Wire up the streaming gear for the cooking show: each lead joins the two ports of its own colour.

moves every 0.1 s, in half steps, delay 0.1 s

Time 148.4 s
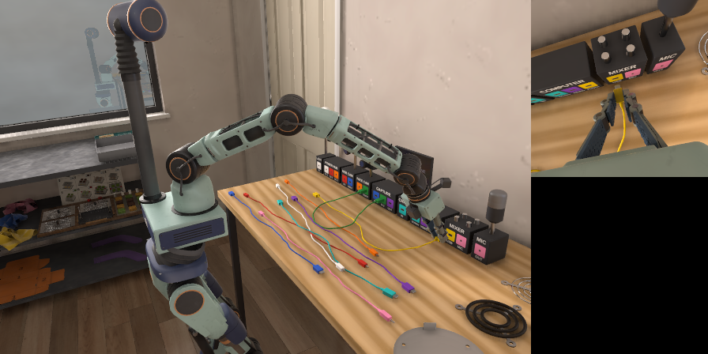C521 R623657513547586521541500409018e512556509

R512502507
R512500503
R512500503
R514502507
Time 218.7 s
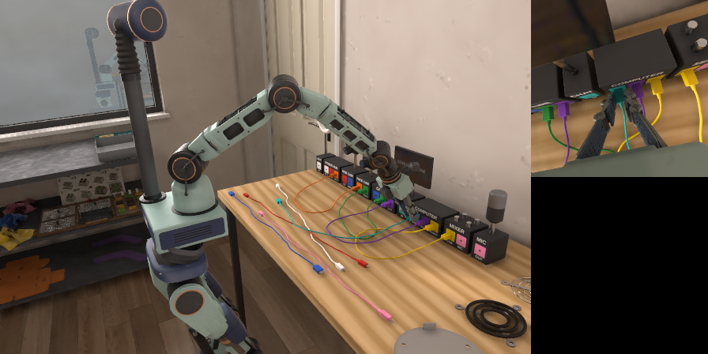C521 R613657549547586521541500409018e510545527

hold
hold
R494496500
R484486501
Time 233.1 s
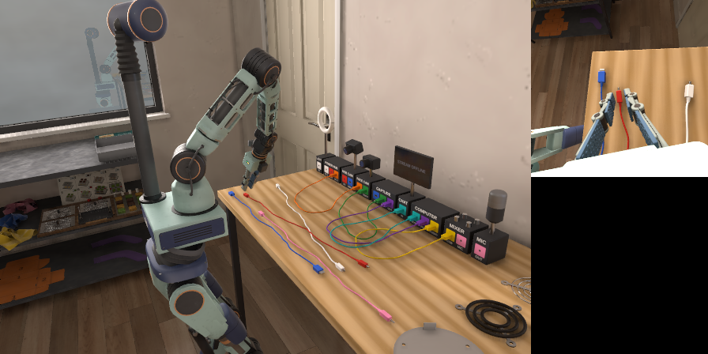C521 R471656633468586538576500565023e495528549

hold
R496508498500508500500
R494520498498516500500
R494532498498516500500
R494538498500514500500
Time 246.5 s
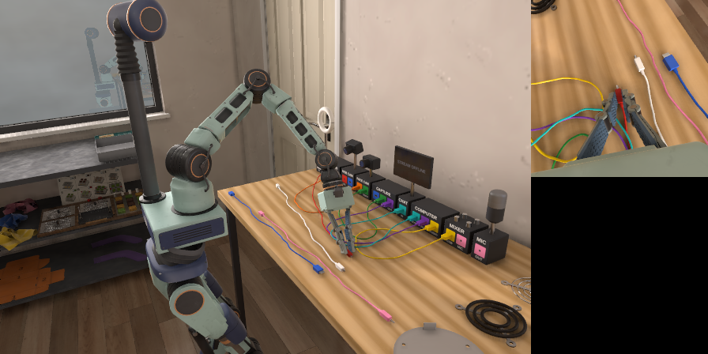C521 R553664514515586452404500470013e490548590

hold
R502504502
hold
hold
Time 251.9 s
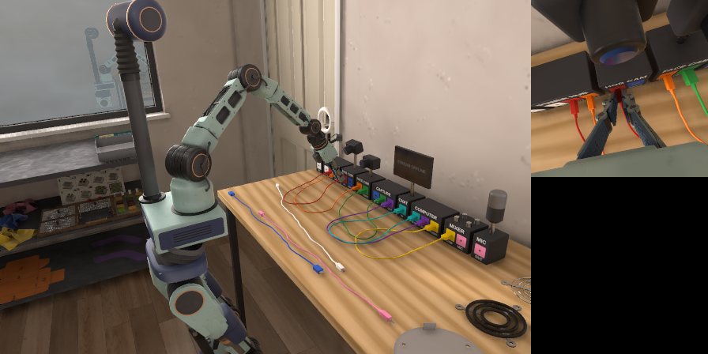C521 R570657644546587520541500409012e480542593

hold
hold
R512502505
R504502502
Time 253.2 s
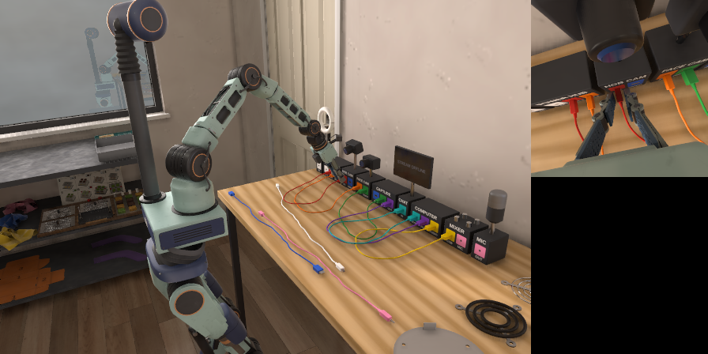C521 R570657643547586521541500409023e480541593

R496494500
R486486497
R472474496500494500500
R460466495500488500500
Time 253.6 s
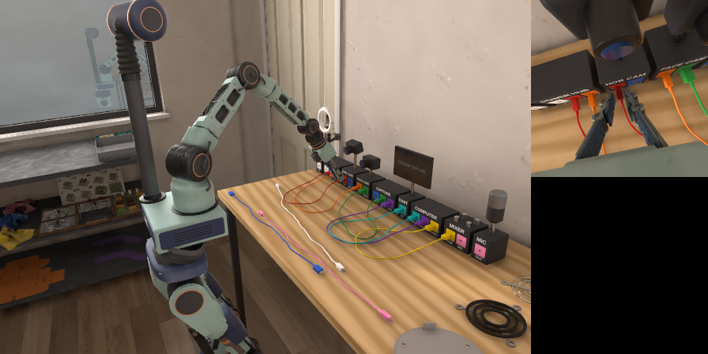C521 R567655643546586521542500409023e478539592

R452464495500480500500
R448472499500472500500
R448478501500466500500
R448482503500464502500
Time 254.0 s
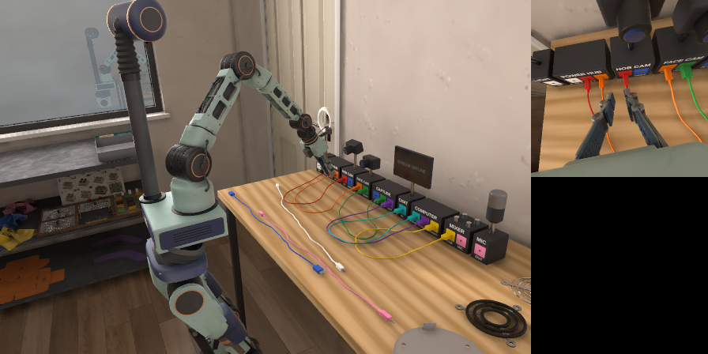C521 R557648642542586529557500418023e475530584

R446484507500464502500
R444490510498464502500
R444492510498464500500
R446494509500464502500
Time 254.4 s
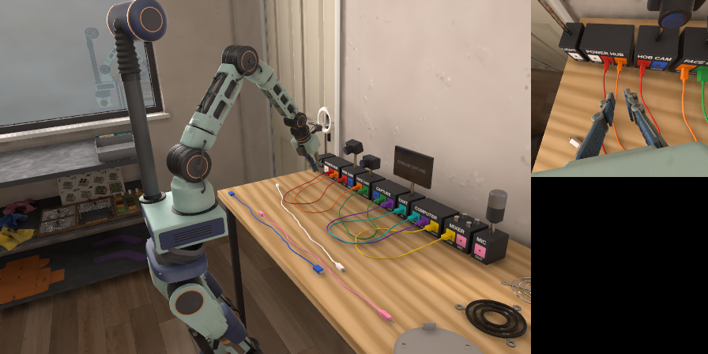C521 R545645644533586539577499436023e478524571

R444498510500464502500
R445500512500464502500
R445502514500464502500
R445506512500464502500
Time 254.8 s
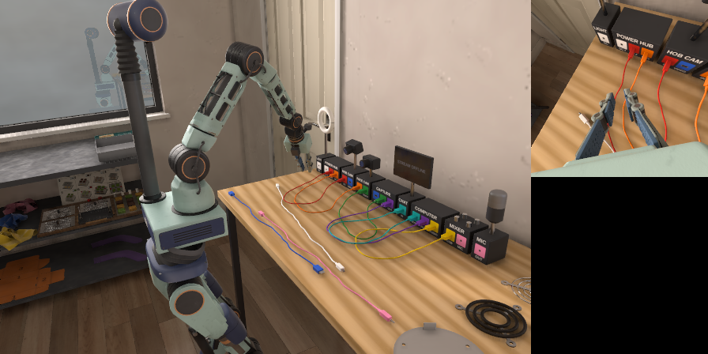C521 R532644646521586546591500460023e483522562

R447508513502464500500
R445510514500464500500
R447512513500464502500
R449514513500464502500
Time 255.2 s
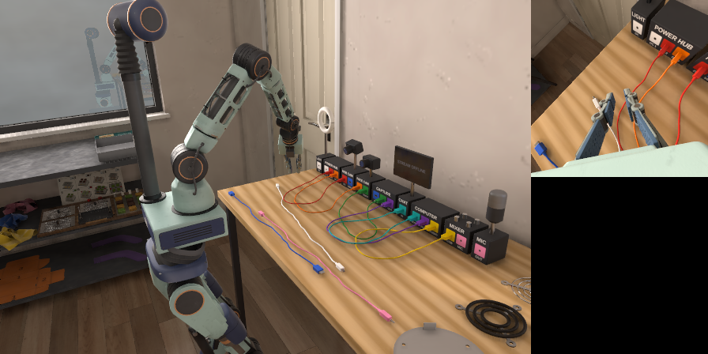C521 R520646648508586550599499486023e488524556

R451518513500466500500
R451524513500466500500
R457528513500468502500
R467530510500472502500
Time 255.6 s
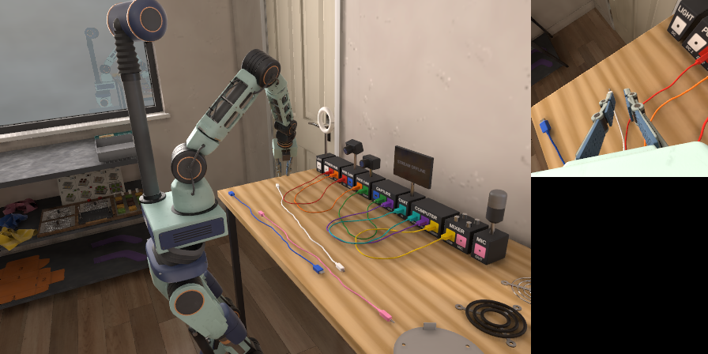C521 R509651651494587550599500512023e495529553

R476528506500480500500
R486520503
R494512502500498500500
hold
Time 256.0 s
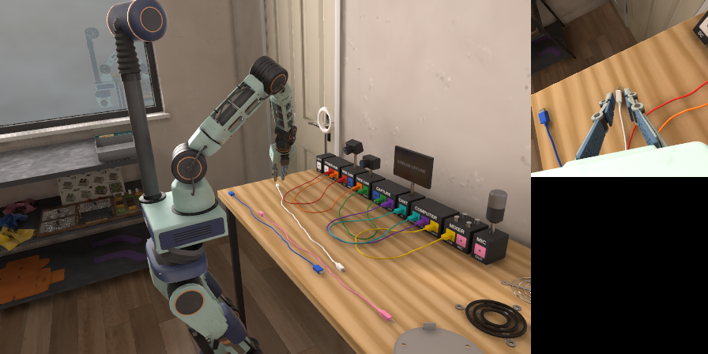C521 R504656652488587549597500524023e500535554

hold
R500500500
hold
R498504500500504500500
R494512500500510500500
R492522503500516500500
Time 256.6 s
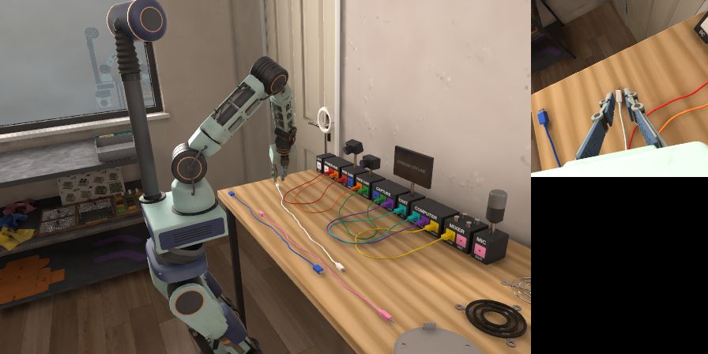C521 R504657652488587549597500523023e500535555

R494534500500518500500
R496534500500514500500
R498526500
R500514500
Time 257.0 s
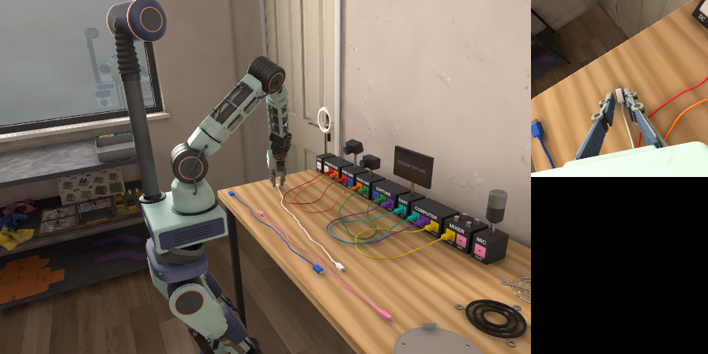C521 R503663652494586550599500512023e498535561

hold
R500504500500500500477
hold
hold
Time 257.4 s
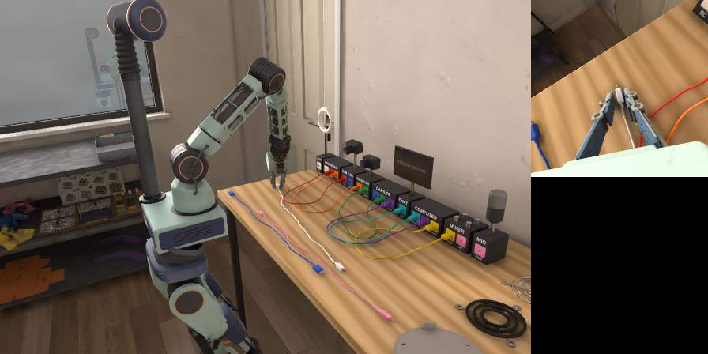C521 R503664653494586550599500512023e499536561

hold
hold
hold
hold
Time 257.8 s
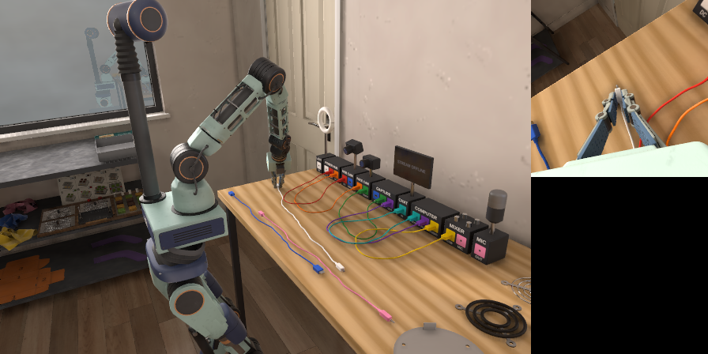C521 R503664653494586550599500511012e499536561

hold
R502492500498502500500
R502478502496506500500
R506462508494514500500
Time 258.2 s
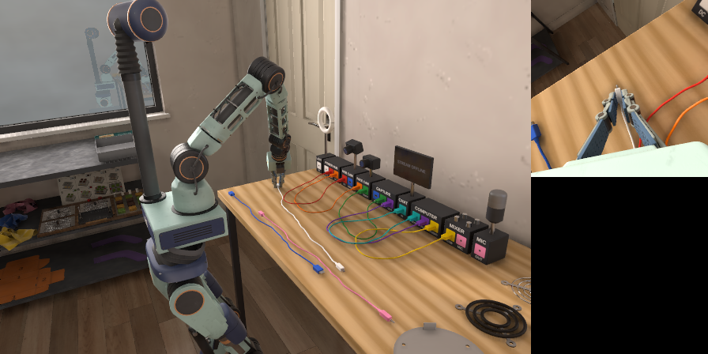C521 R503663652495587549599500510012e498536562

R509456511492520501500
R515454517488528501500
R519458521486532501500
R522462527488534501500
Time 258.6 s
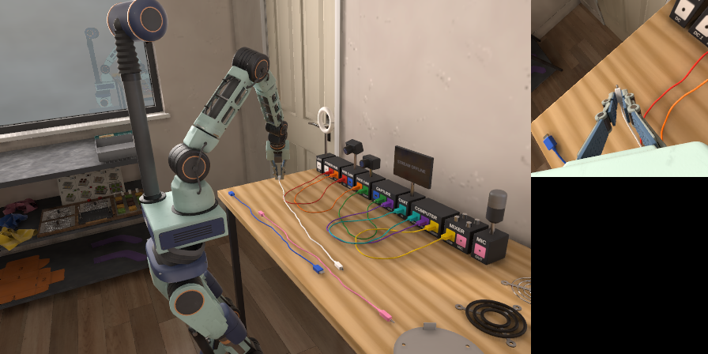C521 R506654655502590543600501493013e487527567

R526466530490534501500
R532470534492534501500
R534476536494536500500
R534484538496536502500
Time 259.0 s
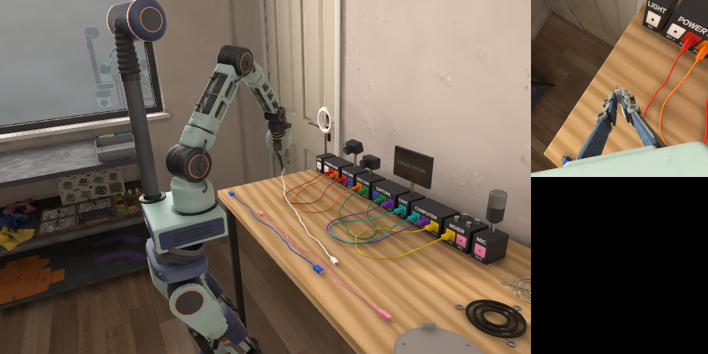C521 R512647662512593535594501467012e474524577

R536488538498536500500
R540494538500536498500
R541498540502536498500
R538504538504534496500
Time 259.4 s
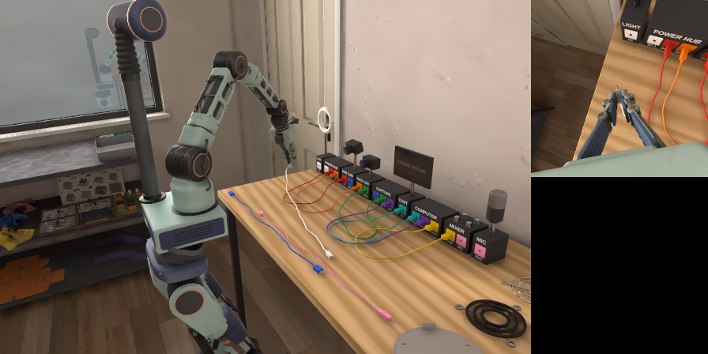C521 R520644671520594529582500442012e469529587

R540508536506534494500
R540510534507534492500
R540514534507534492500
R538518532507534490500
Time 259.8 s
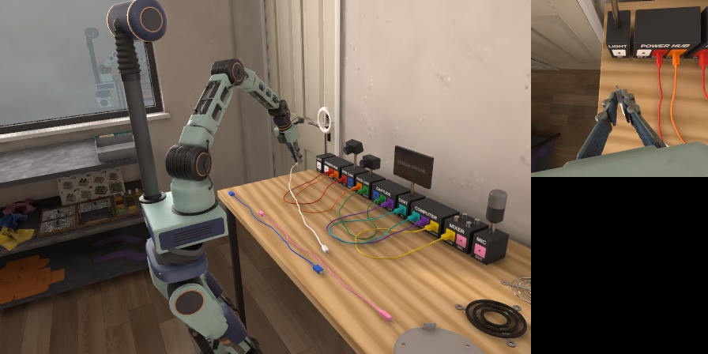C521 R529646679531591526564500423012e465536597

R538522530507532488500
R538526526507528488500
R538530524505522490500
R533530520504512494500
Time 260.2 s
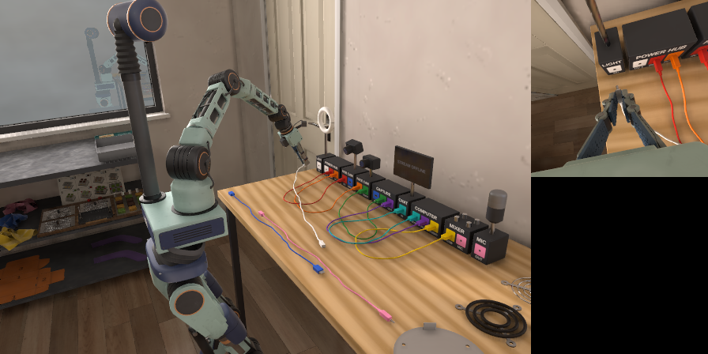C521 R537651685544587522545500411012e461547607

R529528516502504498500
R521520511
R512514507
hold
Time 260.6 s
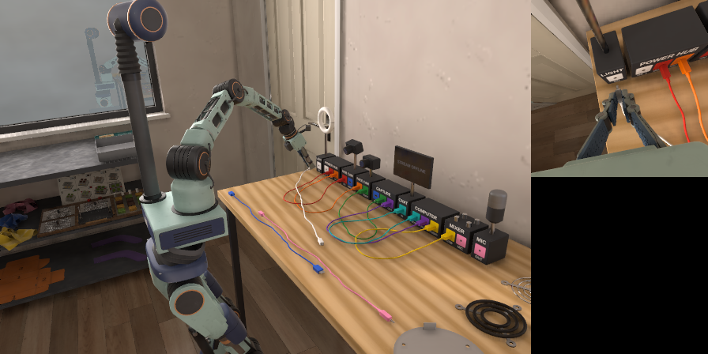C521 R543656689546586521542500409012e463556612

hold
hold
R494496496
R486492493
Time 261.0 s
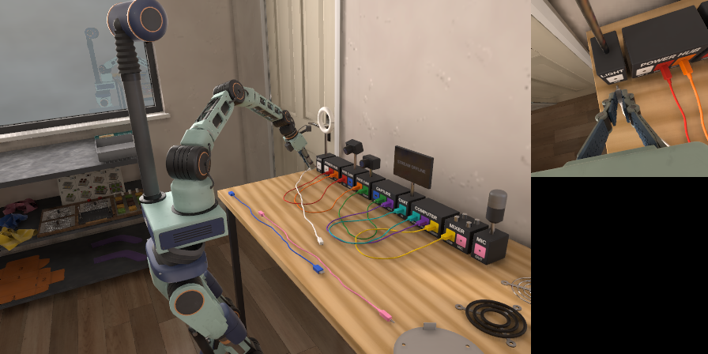C521 R543657689546586521542500409012e463556612

R473486488
R461480484500502500500
R451480479
R446484477
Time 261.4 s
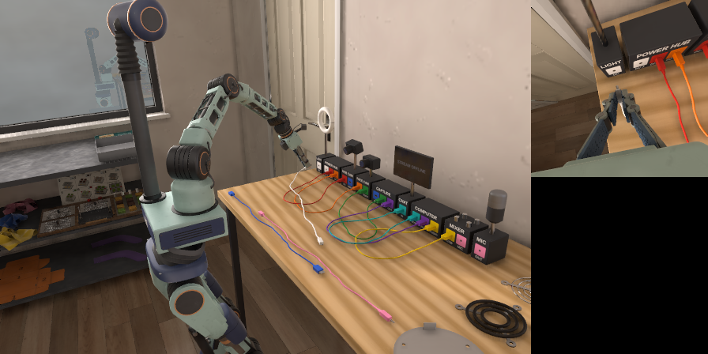C521 R536653686546586522541501409012e459551611

R448494477
R457508481
R471524488
R486536495
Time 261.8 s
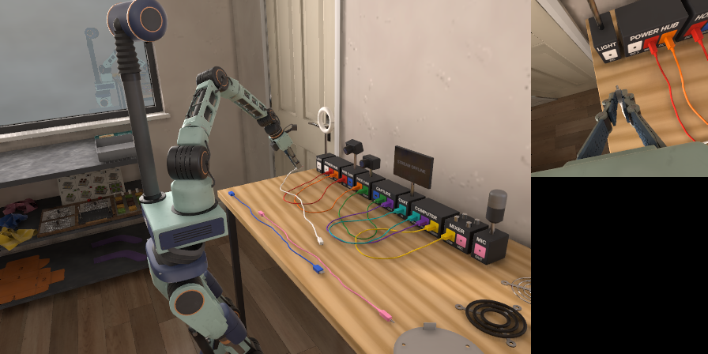C521 R526653681546586522541501409012e450544609

R496540498
R500534500
R500522500
R500512500
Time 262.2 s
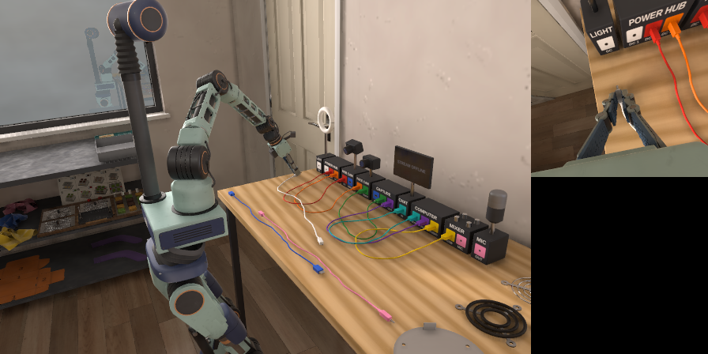C521 R525661681546586521541500409012e449547611

R500504500
hold
hold
R500502500500500500511
hold
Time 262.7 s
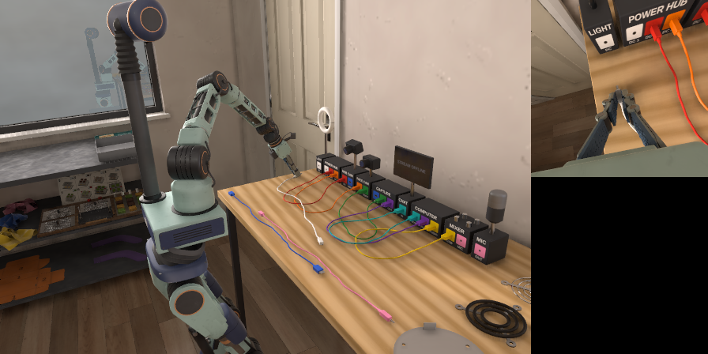C521 R525662681546586521541501409012e449548612

hold
hold
hold
hold
R500496500
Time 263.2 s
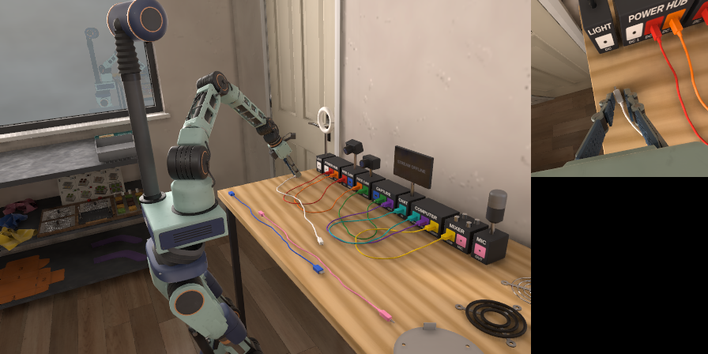C521 R525662681546586521541501409023e449548612

R500488500
R500480500500494500500
R500474500500486500500
R500476498498484500500
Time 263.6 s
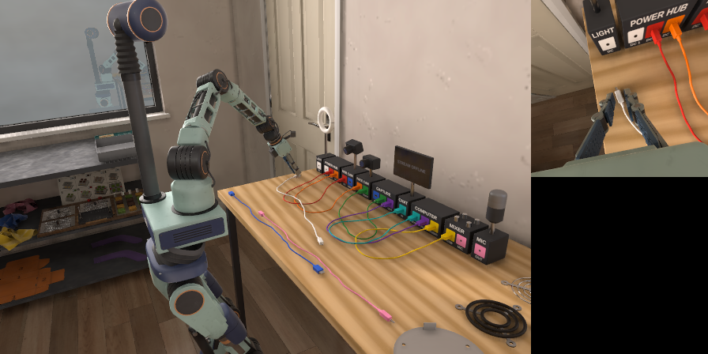C521 R525659681545586523544501410023e450546610

R500482498498484500500
R498492500498488500500
R502496498
hold
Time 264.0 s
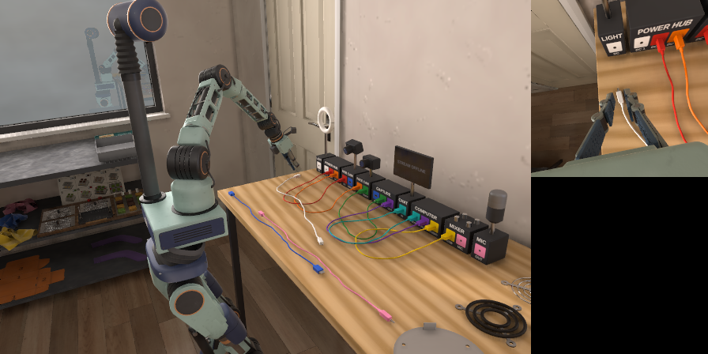C521 R525656680543586526553499415023e453542607

hold
R500510500
R500522502
R500534504502498502500
R500536504
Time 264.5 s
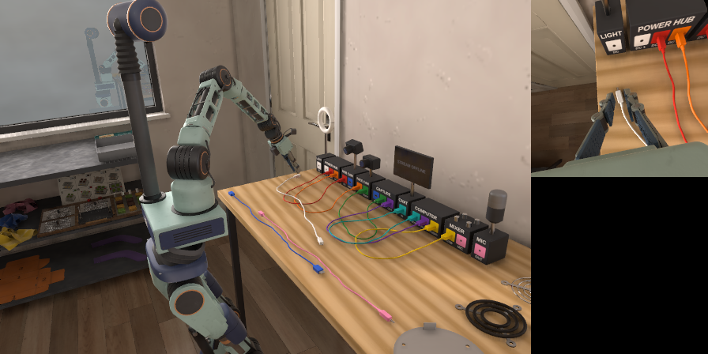C521 R525658680543587526553499415023e453543608

R500530500
R498518502
hold
hold
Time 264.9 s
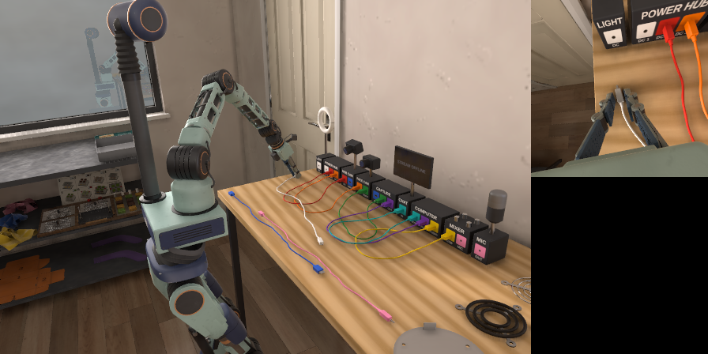C521 R525664681542587527554501416023e455546609

R500506500500500500477
hold
hold
hold
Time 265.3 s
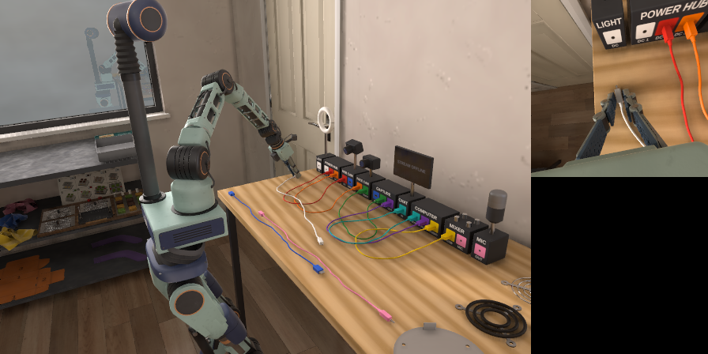C521 R525664681542586527554500416013e454547609

hold
hold
hold
hold
R502490502
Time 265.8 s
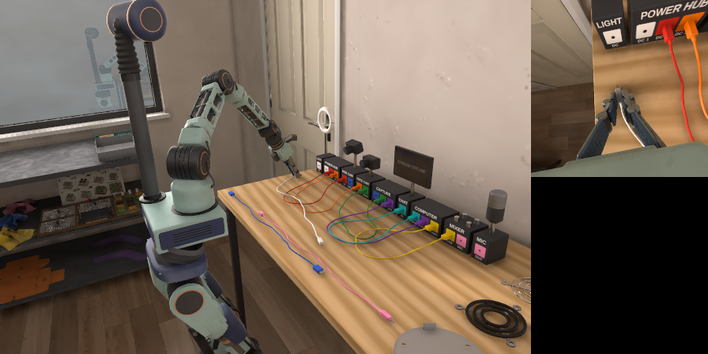C521 R525664681542586527554500416012e454547609

R508474505500504500500
R529454510500510500500
R545446517500514500500
R560462522500516500500
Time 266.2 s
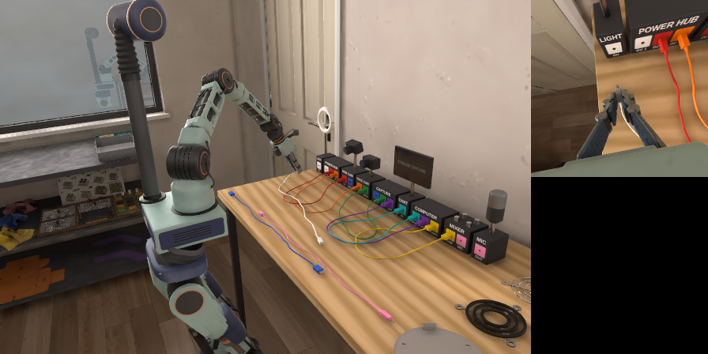C521 R529657683544586525549500413012e455545609

R564484528502514500500
R556506525502510498500
R541518517
R525518510
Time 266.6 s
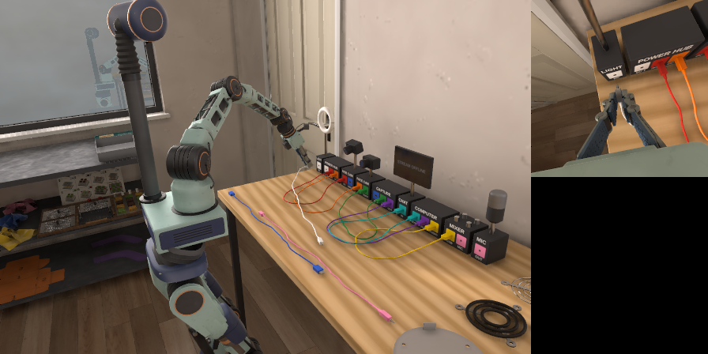C521 R541655688546586521541500409012e461553611

R512512505500500500500
R504504504
hold
hold
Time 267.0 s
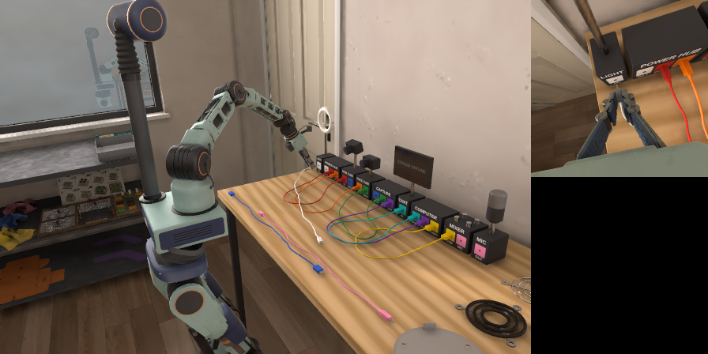C521 R544657689546586521541500409012e464557612

R500498500
hold
hold
R506498502
R512496505
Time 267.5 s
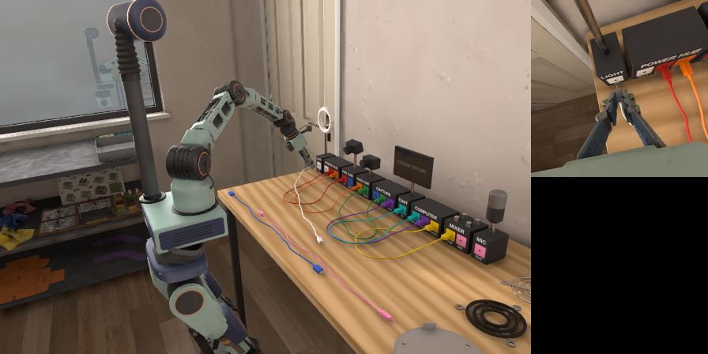C521 R544657689546586521541500409012e464557612

R514496505
R512498505
R512500505500500498500
R512502505
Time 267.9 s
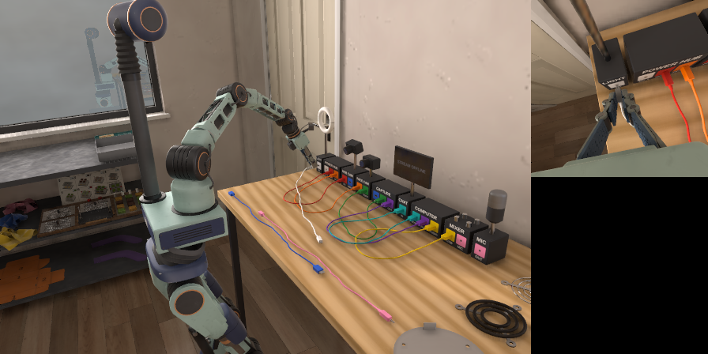C521 R547656690546586521541500409012e466559612

R512500503
hold
hold
R514500505
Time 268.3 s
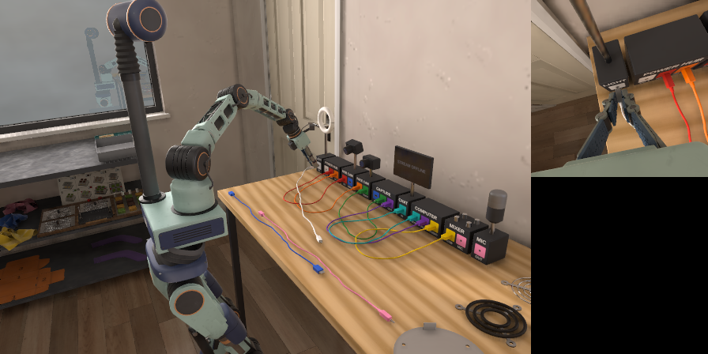C521 R547656691546586521541500409012e467560613

R521500509
R525500508
R525500508
R520500507
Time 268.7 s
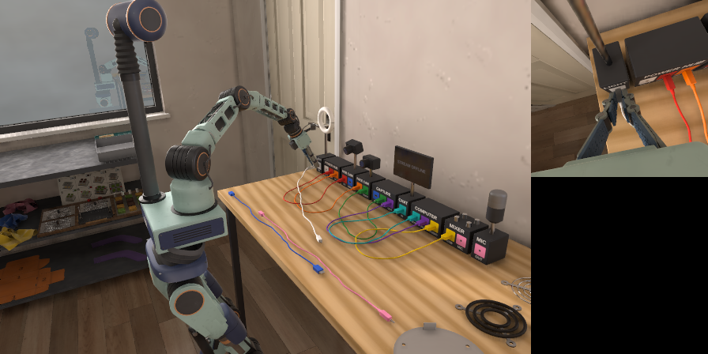C521 R549656691545587520541500409012e468562613

R518500507
R512500503
R504500500
R500500498
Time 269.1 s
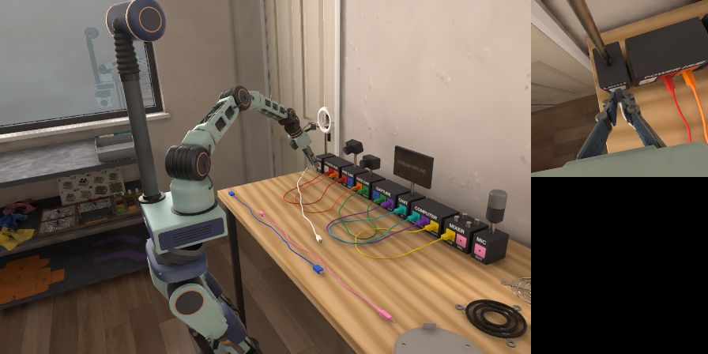C521 R549656691546587520541500409012e468562613

R498500498
hold
hold
R498500498500500500511
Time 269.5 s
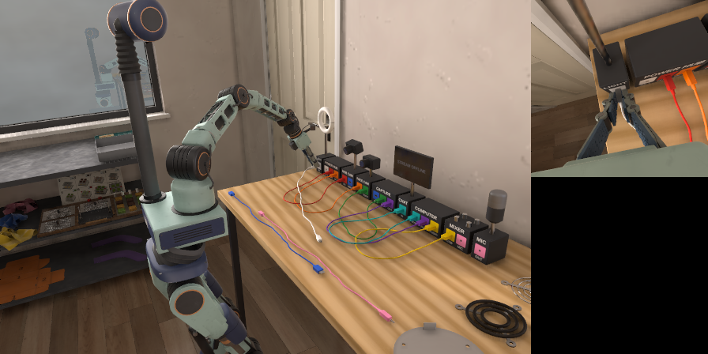C521 R548656691547586521541500409012e467561613

hold
hold
hold
R496494496
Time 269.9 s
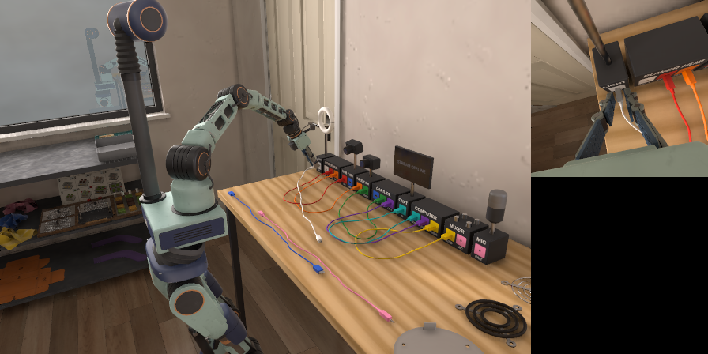C521 R548656691547586521541500409023e467560613

R489486487
R482476469500506500500
R476468445498512500500
R473466426498520502500
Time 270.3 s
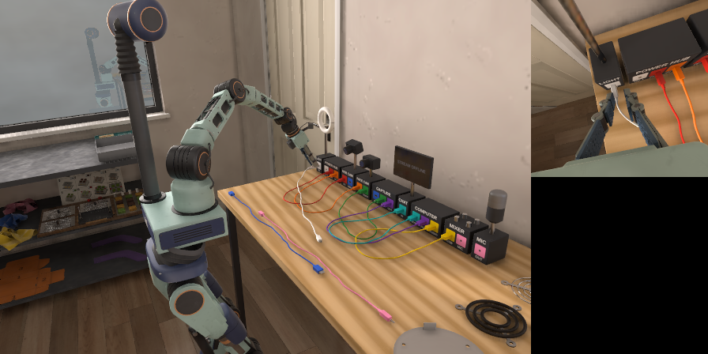C521 R545653686547586520538500408023e464555611

R474470411500528502500e445446483
R478478403500534500500e443454486
R482484399498534500500e453462485
R485488397498534502500
